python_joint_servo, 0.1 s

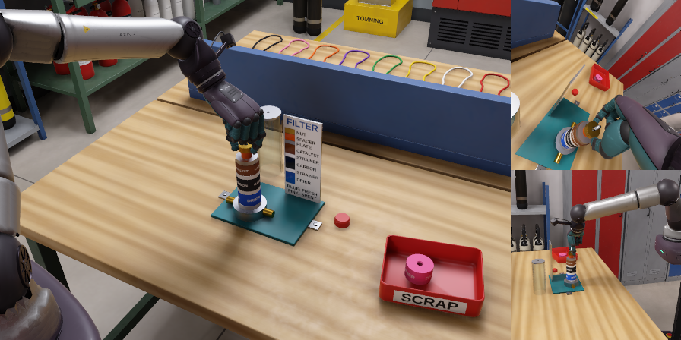R joints -56 64 -63 75 17 67 87, 601 109 177, 1 0 -100, 17 -99 0, 11, tips 5 29 123, 15 65 125, 6 45 63, -10 43 55, -22 42 51. Torso joints 711. Base. Camera -23 -532 762, 58 57 -59, 68 -73 -5
arm.servo_j([-0.984, 1.108, -1.095, 1.312, 0.299, 1.161, 1.516])
arm.gripper.move(0.011)
arm.move_thumb(0.005, 0.029, 0.123)
arm.move_index(0.015, 0.065, 0.125)
arm.move_middle(0.006, 0.045, 0.063)
arm.move_ring(-0.010, 0.043, 0.055)
arm.move_little(-0.022, 0.042, 0.051)
torso.move(0.711)
base.move(0.000, 0.000, 0.000)

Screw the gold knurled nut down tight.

arm.servo_j([-0.983, 1.089, -1.105, 1.298, 0.291, 1.189, 1.511])
arm.gripper.move(0.017)
arm.move_thumb(0.007, 0.024, 0.123)
arm.move_index(0.015, 0.069, 0.125)
arm.move_middle(0.006, 0.044, 0.063)
